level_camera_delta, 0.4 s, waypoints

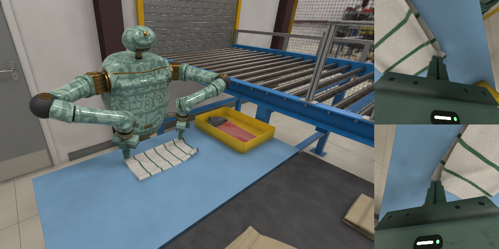R -276 613 836, -9 99 10, 99 10 -12, 2. L -22 615 1029, -8 99 12, 12 -11 99, 2. Base. Camera 655, 1 46 89, 100 -3 0

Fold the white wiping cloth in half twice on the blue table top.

R489513508501500501532 L493514515500500500532 B500500500
